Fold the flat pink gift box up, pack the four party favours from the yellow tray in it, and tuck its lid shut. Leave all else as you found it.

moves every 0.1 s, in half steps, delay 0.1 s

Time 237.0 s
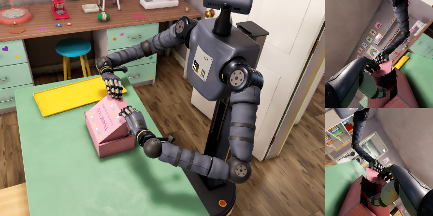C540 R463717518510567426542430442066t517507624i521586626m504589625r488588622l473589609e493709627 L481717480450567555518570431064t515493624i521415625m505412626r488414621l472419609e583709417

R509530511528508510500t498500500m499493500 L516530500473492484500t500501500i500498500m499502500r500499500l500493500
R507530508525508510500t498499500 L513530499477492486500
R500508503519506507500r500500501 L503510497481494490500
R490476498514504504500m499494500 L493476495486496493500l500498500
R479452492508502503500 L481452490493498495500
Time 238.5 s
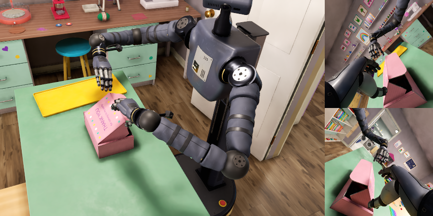C540 R451701519502588453538456419094t515492624i521602626m504601626r488600622l473599605e478692623 L477700471462587533540547421055t515488624i521418625m504418625r488418621l472416609e573689407

R445512489520520490500e475482469 L506498492507470486500t500504500
R445510489522520489500e474482464 L509498492508468485500
R445512489523522490500 L509498492508470485500m500499500
R444510488523522490500 L506496492508470485500
R444512488523520490500 L505498490507468483500
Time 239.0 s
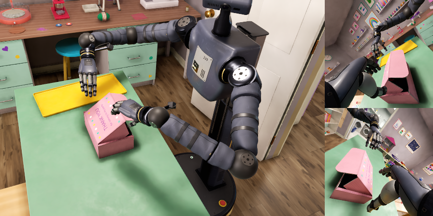C540 R436705517504596471518470406096t515488623i521604625m504607626r487607622l473601604e471686615 L478700469466590528565544438053t515487624i521419625m504419625r488418621l472416609e578685404

R452516481520514493500 L506498492507468483500
R466522471517506498500 L506498492507470483500
R487528455514494504500 L506498492507470483500
R504534441511482509500 L506498492507470486500
R513540433509476511500 L508496491507468486500
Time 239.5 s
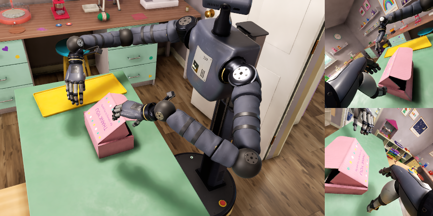C540 R426710511507599488508487401096t515488623i521604625m504607626r487607622l473601604e465683600 L480700466472593525586536463053t515488624i521419625m504419625r488418621l472416609e579682403

R516540430508472512500 L506498489508468485500
R517540432506472513500 L505498490508470485500
R517540435506474513500 L506498492507470483500
R515530447506480510500 L506496492507470483500
R511520464504486507500e500492460 L506496492505470485500
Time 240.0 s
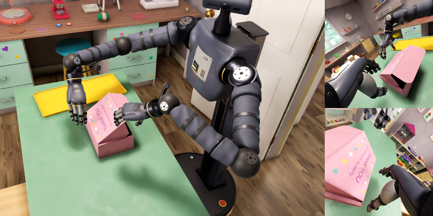C540 R429721493498600496533497406096t515488623i521604625m504607626r487607622l473601604e464684580 L482699464478595524597524492053t515488624i521419625m504419625r488418621l472416609e578682403

R505512482501492504500 L505498493505470485500
R502504493 L506498495507472486500
L503498495505476488500
R500500500500500500500 L503498495503484492500
L503500497502492496500
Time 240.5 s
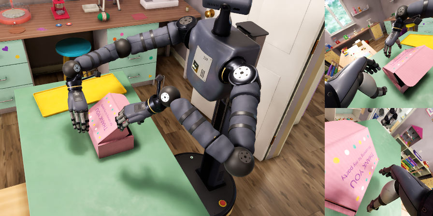C540 R431724488495600498540500408096t515488623i521604625m504607626r487607622l473601604e464683574 L484699462484596524598511519053t515488624i521419625m504419625r488418621l472416609e573682404

L502500499
hold
hold
L500500503i500499500
R503510495 L495506515500498500500t500505500i500495500m500495500r500496500l501498500e484498503
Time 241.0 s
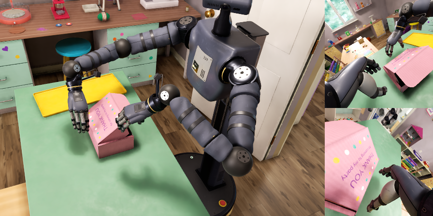C540 R431724488495600498540500408096t515488623i521604625m504607626r487607622l473601604e464683574 L484699461485596525597509522053t515488624i521419625m504419625r488418621l472416609e573682404

R506522489498498501500 L489510533502496499500e465506512
R510536484498498504500 L479516555502496499500
R511544482498500504500 L471520570502496499500m500499500l500499500
R514542488498500504500 L467516574l499498500
R514530495 L465510576500498500500
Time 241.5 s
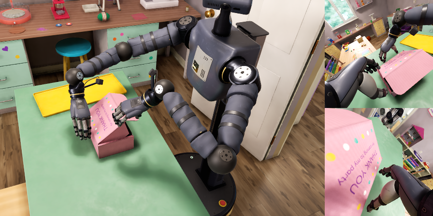C540 R433732484493600497540500409096t515488623i521604625m504607626r487607622l473601604e465686572 L479703474486596525596508525063t515492624i521414625m504414625r488414621l473414609e561685408

R516518500 L468508570l499498500
R511508504 L472510562
R507504505 L480514541
L490516522t500501500i500499500m500499500r500499500e484504512
Ri502502500 L498522507
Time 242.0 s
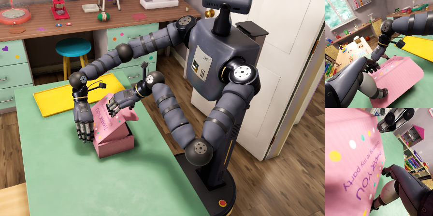C540 R435736484492600496540500408096t514488623i520605625m504607626r487607622l473601604e466689574 L471706489486596525596508526063t515492624i521414625m504414625r488414621l472411609e545690419

Rt501499500 L499524498500500500500
R503502500i502502499 L497522497497500500500
Ri502503499 L495516497496500498500t500498500r500501500l500501500
L493512498494500500500i500501500m500501500
Rt501500500 L493510498493500501500t500496500i500503500m500503500r500503500l500503500
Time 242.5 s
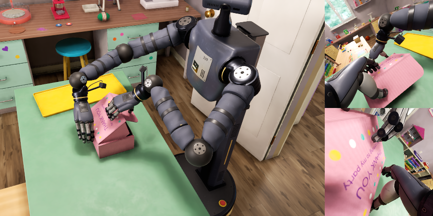C540 R435736484492600496540500408096t515488623i521605624m504607626r487607622l473601604e466690574 L470711489486596523596508526065t515493624i521414625m504413625r488414621l472412609e545691420

Ri501503499 L496508498492500507500t500492500m500502500l500502500
L497508497491502514500t500490500i500503500r500505500l500504500
Rt501499500 L499508498490502516500t500490500i500503500m500502500l500504500
L497506500489502518500t500491500i500503500r500504500l500504500
Rt502498500i502502499 L496506498487504519500t500492500i500503500m500503500r500503500l500503500
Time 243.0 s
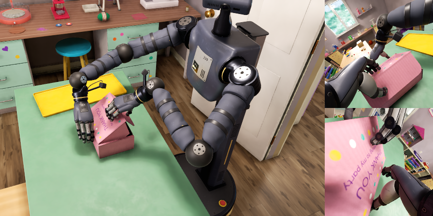C540 R435736484492600496540500408096t515488623i521606624m504607626r487607622l473601604e466690574 L469713489478596515595518524057t515489624i521418625m504416625r488419621l473417609e545693420

Rt502499500 L495506497487504519500t500492500i500503500r500503500l500503500
L496504498487504519500t500492500m500502500
L496506498489504518500
Ri501502500 L500512500490504516500
Ri501500500 L507520502492504515500
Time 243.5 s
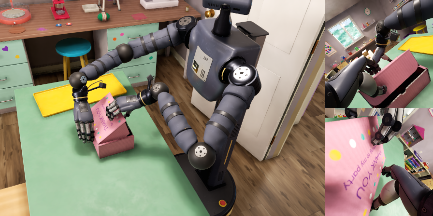C540 R435736484492600496540500408096t515488623i521605624m504607626r487607622l473601604e466690574 L468714488462592506592536517049t516485625i521421625m504419625r488422621l473421609e548695420

Ri501499500 L511524504495502515500
Ri501498500 L511526504498502515500e527520498
Ri501499500 L508526503499502517500t500494499i500504499m500504499r500501500l500501500e529518496
Rt501500500i501498501 L510526505500502516500r500504500l500504500
L508522503502502511500i500503500m500503500
